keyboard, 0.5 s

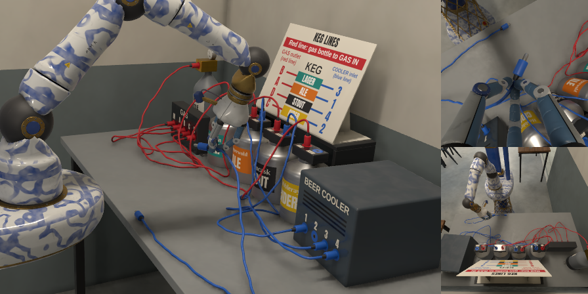R 18 487 1387, -30 93 23, 53 -3 84, 2, tips 0 -13 148, 4 5 147, -7 5 147. Base. Camera 1478, 2 33 94, 100 -6 0

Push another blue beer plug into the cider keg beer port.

> d88 r80 w1 k6 q19 l16 x2
